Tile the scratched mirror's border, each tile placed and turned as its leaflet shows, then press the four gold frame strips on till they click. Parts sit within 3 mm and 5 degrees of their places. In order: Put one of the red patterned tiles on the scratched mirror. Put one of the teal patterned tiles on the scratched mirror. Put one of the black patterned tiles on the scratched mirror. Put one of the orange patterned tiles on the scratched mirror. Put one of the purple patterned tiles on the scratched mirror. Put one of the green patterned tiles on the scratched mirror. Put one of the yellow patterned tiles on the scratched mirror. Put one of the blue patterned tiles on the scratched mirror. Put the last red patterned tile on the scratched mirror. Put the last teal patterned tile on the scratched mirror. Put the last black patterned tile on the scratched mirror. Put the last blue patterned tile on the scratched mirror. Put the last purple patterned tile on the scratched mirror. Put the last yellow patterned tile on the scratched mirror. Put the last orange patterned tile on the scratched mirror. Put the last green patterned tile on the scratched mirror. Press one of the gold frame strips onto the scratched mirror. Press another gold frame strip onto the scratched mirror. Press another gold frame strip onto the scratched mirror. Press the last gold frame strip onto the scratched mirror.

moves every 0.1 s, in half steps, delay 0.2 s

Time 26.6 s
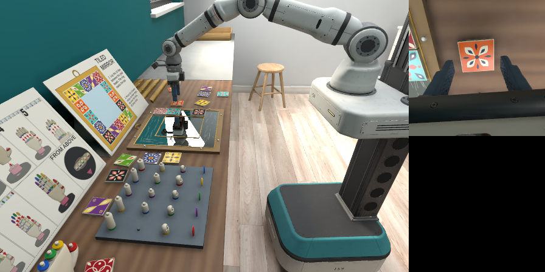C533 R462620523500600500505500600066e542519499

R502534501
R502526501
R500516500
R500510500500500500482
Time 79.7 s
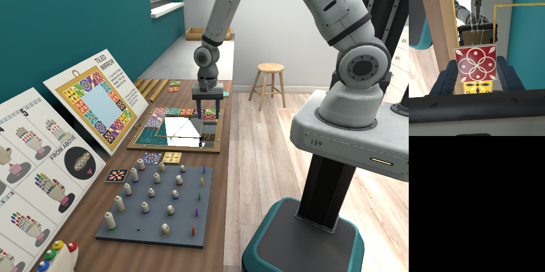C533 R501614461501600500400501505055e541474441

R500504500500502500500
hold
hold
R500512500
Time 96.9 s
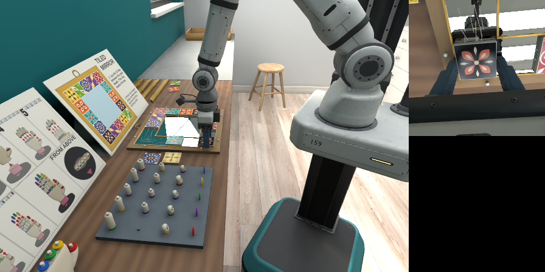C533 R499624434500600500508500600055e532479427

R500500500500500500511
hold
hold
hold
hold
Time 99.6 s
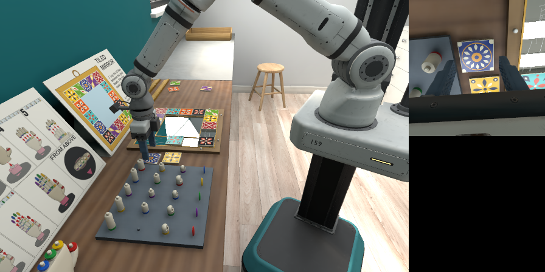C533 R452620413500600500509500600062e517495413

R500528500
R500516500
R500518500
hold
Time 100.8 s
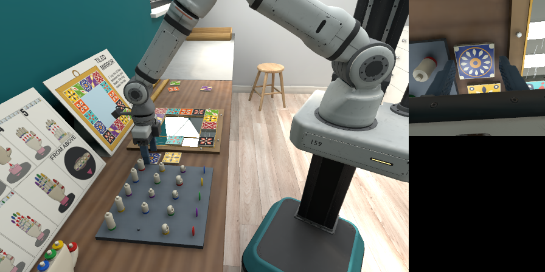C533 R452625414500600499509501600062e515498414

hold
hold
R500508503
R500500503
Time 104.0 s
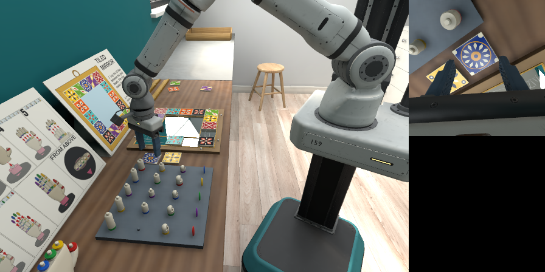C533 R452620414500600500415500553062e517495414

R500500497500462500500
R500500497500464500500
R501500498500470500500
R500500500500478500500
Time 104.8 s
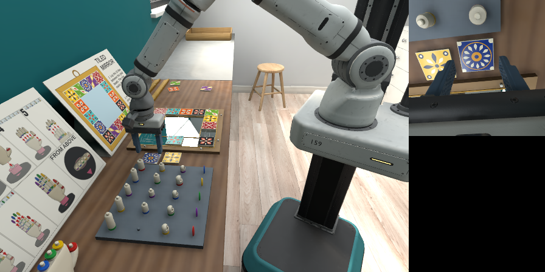C533 R452620413500600500401500510062e517495413

R498530499
R497536500
R499528502
R500518500
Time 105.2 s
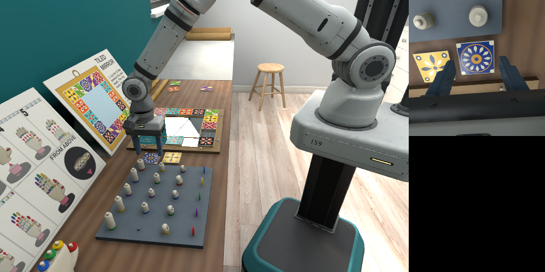C533 R452623413500600500400500510062e516497413

hold
R500502500
hold
hold
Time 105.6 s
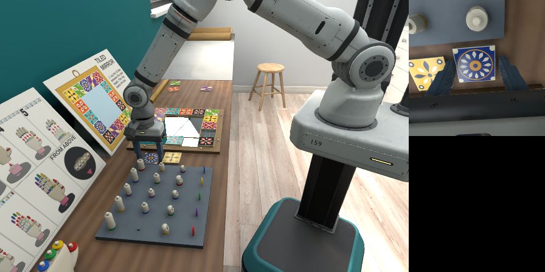C533 R452627413500600500400500510062e514500413

hold
R500500500500500500486
hold
hold
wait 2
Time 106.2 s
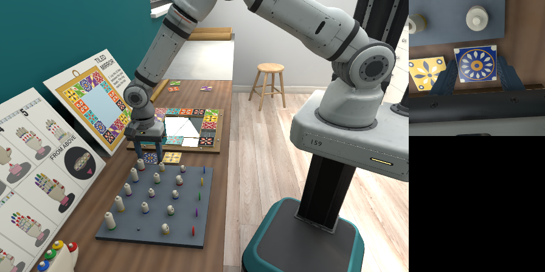C533 R452627413500600500400500510055e514500413

R500500500500500500492
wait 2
R500486500500502500500
R500470500500508500500
R505462504500520500500
R511464506500530500500
R519470512500536500500
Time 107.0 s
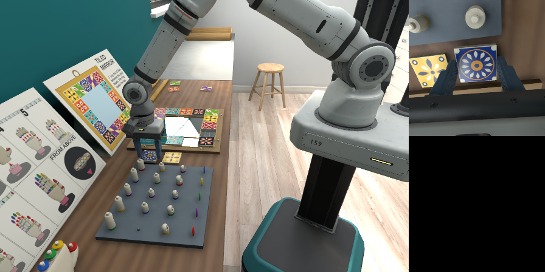C533 R452623413500600500401500514055e515498413

R523474516500538500500
R528480519500540500500
R530488521500540500500
R531492522500538500500
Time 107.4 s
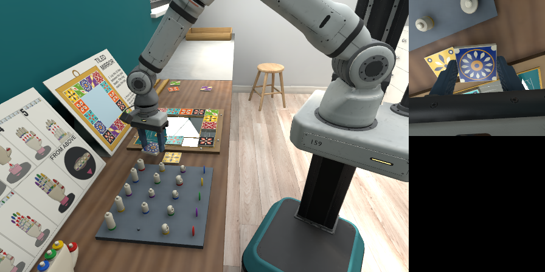C533 R456617416500600500408500539055e519492415

R533496523501538498500
R533498523501538498500
R533498523500538500500
R533500523500538500500
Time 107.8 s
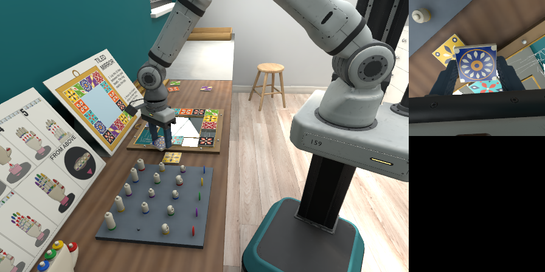C533 R463616420500600500423500564055e523487417

R534500521500538500500
R531500522500538500500
R531498522500538500500
R531498522500538500500
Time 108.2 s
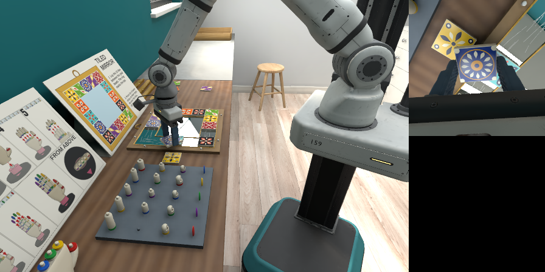C533 R469616424500600500440500580055e525484420

R534500521500538500500
R534502521500538500500
R533502523501538498500
R531506522501538498500
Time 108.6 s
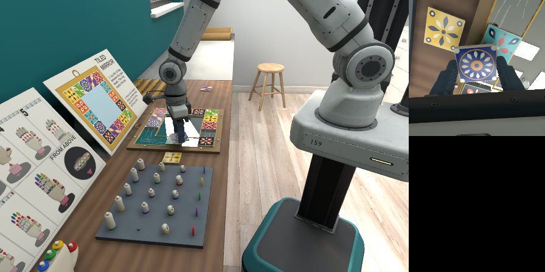C533 R476616430499600500468500595055e528481423

R530510521500538500500
R523516516500534500500
R515520510500530500500
R508518506500520500500
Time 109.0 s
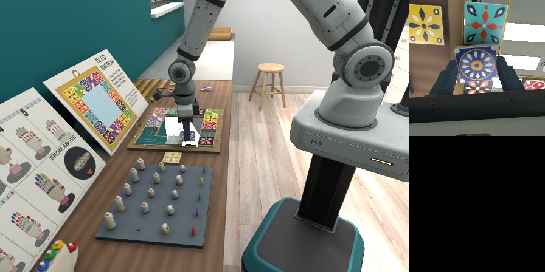C533 R482618434500600500496500600055e530480426

R503510502500512500500
hold
hold
hold
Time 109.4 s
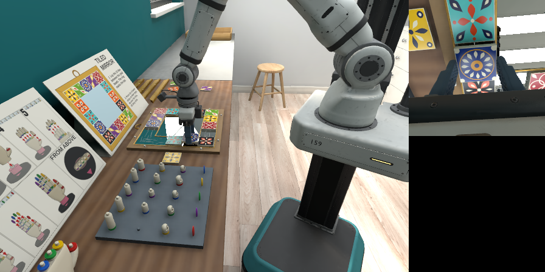C533 R484621435500600500508500600055e529481427

R498502499
R498506499
R500512500
R500514500
R500512500
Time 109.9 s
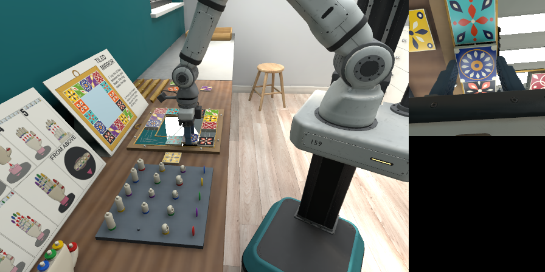C533 R484622435500600500509500600055e528482427

R500508500
hold
hold
R500500500500500500511
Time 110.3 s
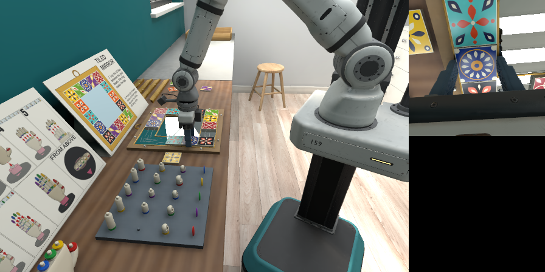C533 R484624435500600500509500600055e527484427

hold
hold
hold
hold
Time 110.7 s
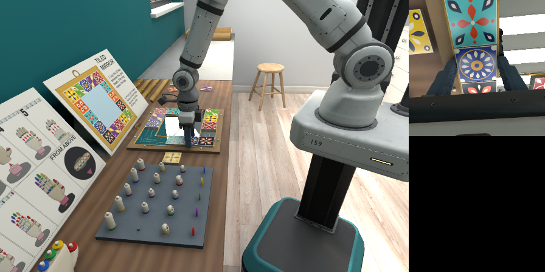C533 R484624435500600500509500600060e527484427

hold
R500480503500498500500
R500462510500494500500
R504458541500484500500
R508468577500474500500
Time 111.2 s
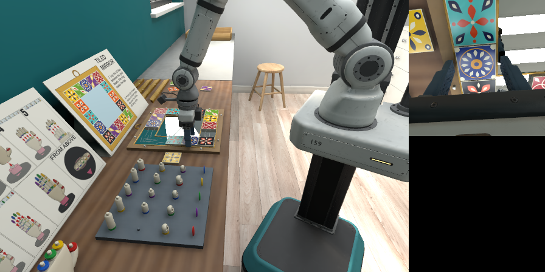C533 R484622435500600500508500600066e528483427

R510482601500470500500
R510494607500468500500
R510500607500468500500
R509500609500468500500
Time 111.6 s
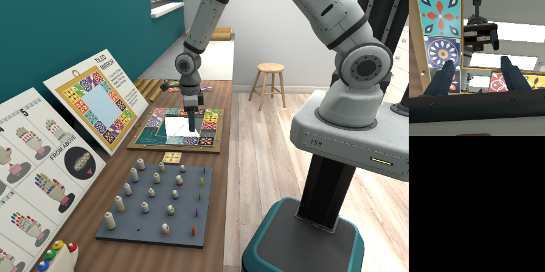C533 R485616449499600500492500600066e533479434

R509500609501468498500
R509500609501466498500
R509500609500466500500
R511500610502468501500
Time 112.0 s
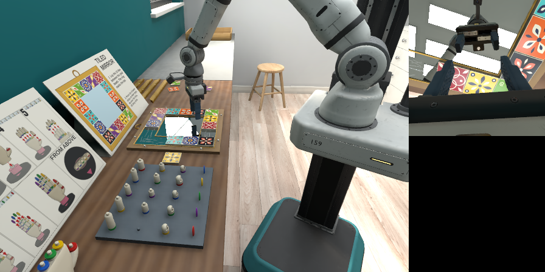C533 R487616474500600500466500594066e535482447

R512500608502468501500
R510500607502468501500
R509500609500468500500
R509500609501468498500
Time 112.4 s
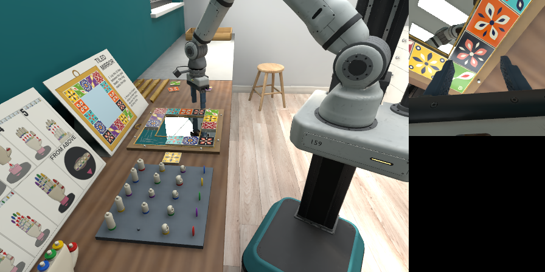C533 R489616497500600500445500583066e538487459

R509500609501468498500
R509500609502468501500
R509500609502468501500
R510500607502468501500
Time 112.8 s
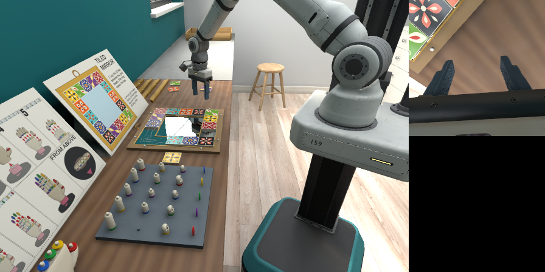C533 R491616520500600500427501568066e541494471

R510500607500468500500
R509500609500468500500
R508500610502468501500
R507502607502468501500
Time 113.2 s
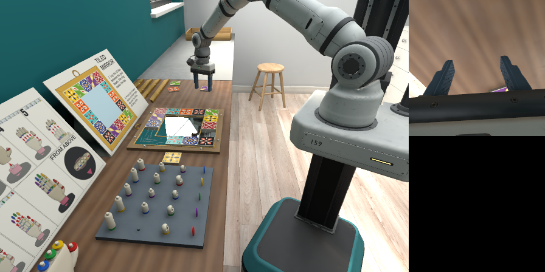C533 R494616543500600499413500549066e543505482

R509506599500472500500
R508512585500476500500
R504516554502482501500
R502518527503488500500
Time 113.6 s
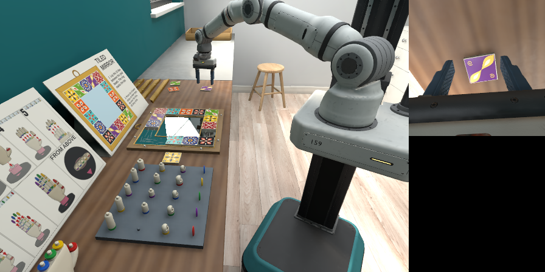C533 R495617564500600499404501529066e545524492

hold
R499504502
hold
R500500500
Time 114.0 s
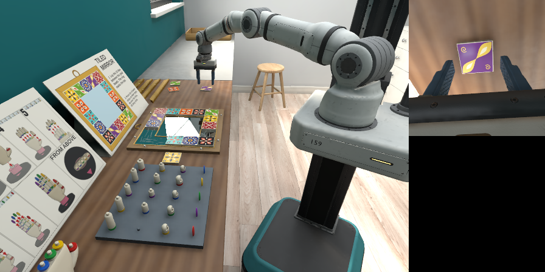C533 R496620570501600500402501522066e546536496

R499502502
R502514501
R503528502500498500500
R503532502
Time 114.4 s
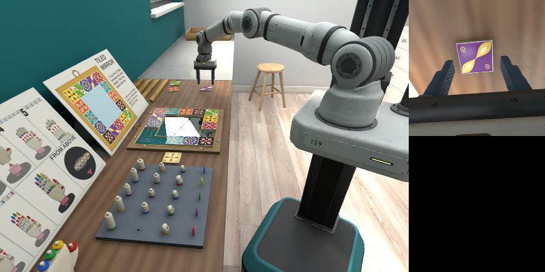C533 R496620570500600500402500522066e546536496

R502526501
R500516500
R500508500502500501482
R500504500
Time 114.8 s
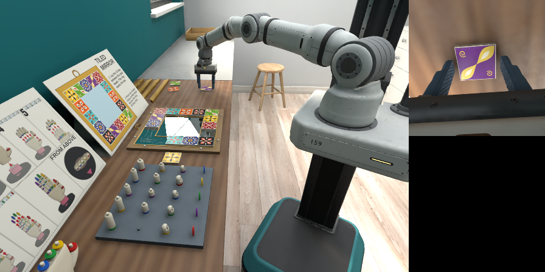C533 R496626570501600500402501521066e546540496

R500502500
hold
hold
hold
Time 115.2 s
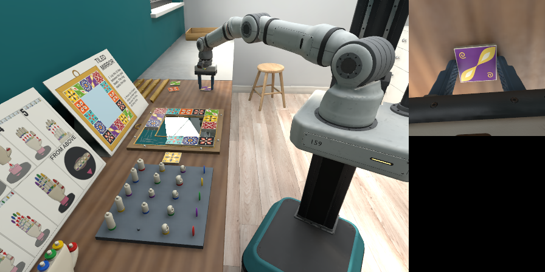C533 R496627570500600501402500521055e546540496

R500502500500500500492
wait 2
R500482497
R499460492
R500444464
R503448431498498499500
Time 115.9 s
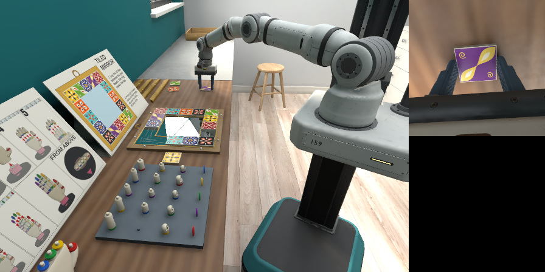C533 R496627570500600500402500521055e546539496

R503464406498496499500
R503484393500496500500
R503496388
R505498387498496499500
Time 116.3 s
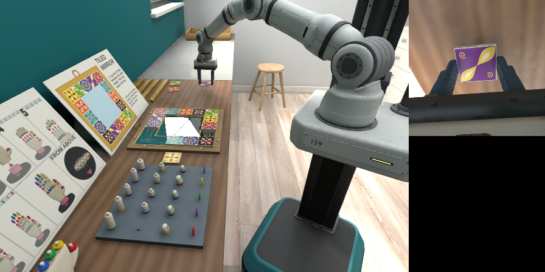C533 R497616558500600500402500520055e546517490

R503500388
R503500388497496500500
R503498388
R503498388500496500500
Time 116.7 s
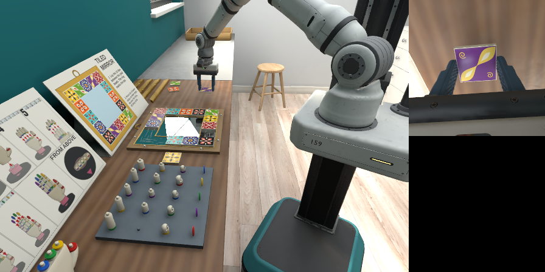C533 R497616535500600501402500517055e545500479

R503500388
R502500390498496499500
R502498390
R502498390500498500500
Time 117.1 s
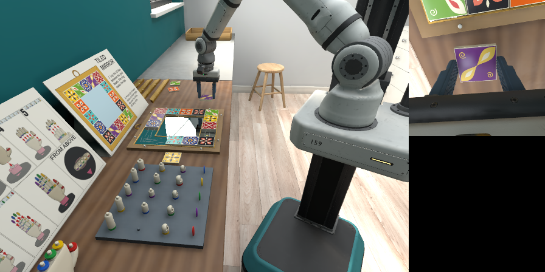C533 R498616514500600501401500515055e544489468

R503500388500496500500
R503500388
R502500390
R502498390500496500500
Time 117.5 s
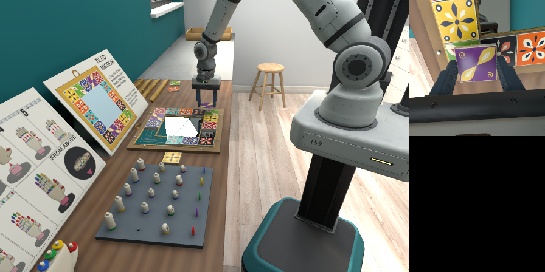C533 R498616488500600501401500513055e542481457

R503500388
R504502391497496500500
R503510406
R501518424498498499500
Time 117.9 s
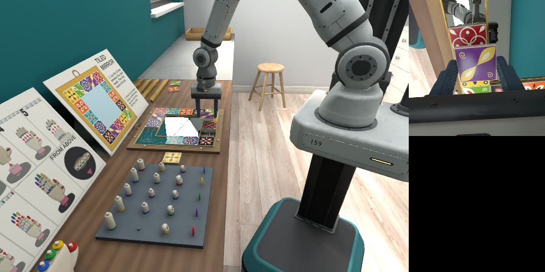C533 R499616465500600501401500511055e540476444

R501522453500498500500
R502520478
R501512496
hold
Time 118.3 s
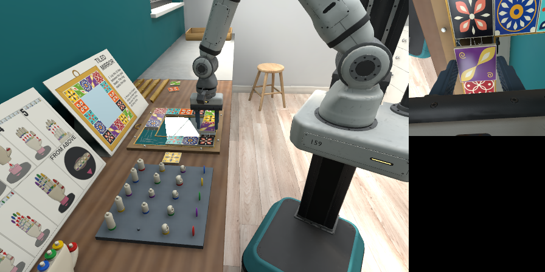C533 R499619449500600501400500509055e536476436

hold
hold
R502502501
R502504501
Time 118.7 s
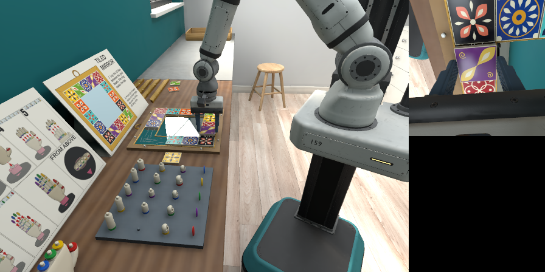C533 R499621448500600500400500509055e535477436

R500510500
R500514500
R500512500
R499508502
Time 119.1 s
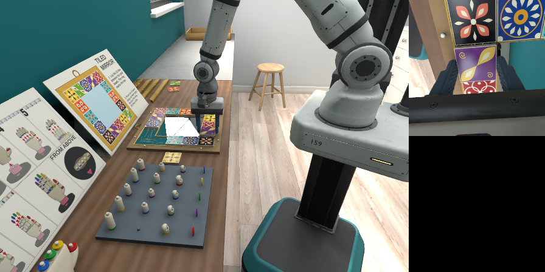C533 R500622448500600500400500509055e535478436

hold
hold
hold
R501500498500500500511
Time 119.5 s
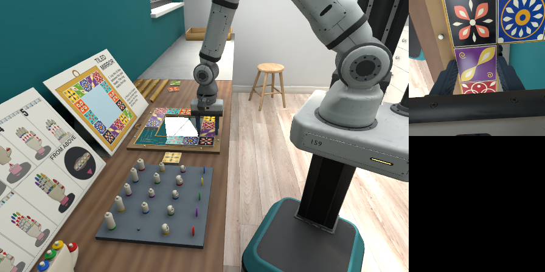C533 R499624448500600500400500509055e533480437

hold
hold
R500500500
hold
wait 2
